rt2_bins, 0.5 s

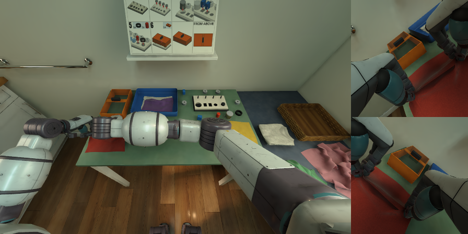R 560 324 49, 1 0 -100, 99 15 1, 0, tips 20 42 155, 26 61 154, 6 63 155. L 559 484 51, 1 0 -100, -99 15 -1, 0, tips 20 -43 154, 27 -60 154, 6 -58 153. Base. Head 0 52. Camera 170 0 693, 61 0 -79, 0 -100 0

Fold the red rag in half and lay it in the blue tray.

0 128 128 133 128 128 128 254 128 128 128 128 128 128 128 128 128 128 127 133 128 128 128 255 128 128 128 128 128 128 128 128 128 128 128 128 128 128
